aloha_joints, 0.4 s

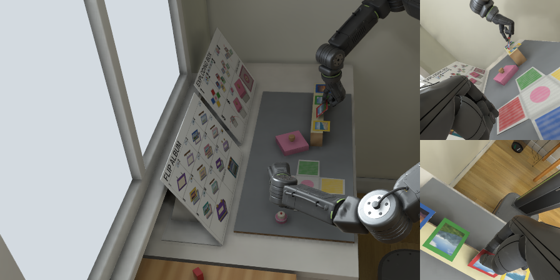R joints 94 56 -121 105 87 -70 -125, 460 -299 867, 51 -12 -85, -85 4 -52, 0, tips 12 32 104, 14 41 105, 5 37 55, -8 35 49, -18 33 45. L joints 53 35 -75 71 128 -40 -81, 555 70 831, 9 -39 -92, -21 89 -40, 0, tips 17 -37 67, 15 -40 105, 5 -37 63, -9 -34 55, -19 -32 50. Torso joints 743. Base. Camera 391 1156 1901, 26 -73 -63, -96 -25 -10
[0.925, 0.619, -1.305, 1.237, 2.229, -0.701, -1.408, 0.00, 0.017, -0.037, 0.067, 0.015, -0.040, 0.105, 0.005, -0.037, 0.063, -0.009, -0.034, 0.055, -0.019, -0.032, 0.050, 1.645, 0.975, -2.108, 1.840, 1.518, -1.218, -2.179, 0.00, 0.012, 0.032, 0.104, 0.014, 0.041, 0.105, 0.005, 0.037, 0.055, -0.008, 0.035, 0.049, -0.018, 0.033, 0.045, 0.743, 0.000, 0.000, 0.000]

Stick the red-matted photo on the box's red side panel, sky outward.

[0.925, 0.618, -1.305, 1.234, 2.230, -0.702, -1.409, 0.00, 0.018, -0.038, 0.068, 0.014, -0.040, 0.104, 0.005, -0.037, 0.063, -0.009, -0.033, 0.056, -0.018, -0.032, 0.051, 1.666, 1.078, -2.113, 2.008, 1.276, -1.128, -2.023, 0.00, 0.014, 0.039, 0.102, 0.015, 0.035, 0.102, 0.005, 0.037, 0.055, -0.008, 0.035, 0.049, -0.018, 0.033, 0.045, 0.743, 0.000, 0.000, 0.000]
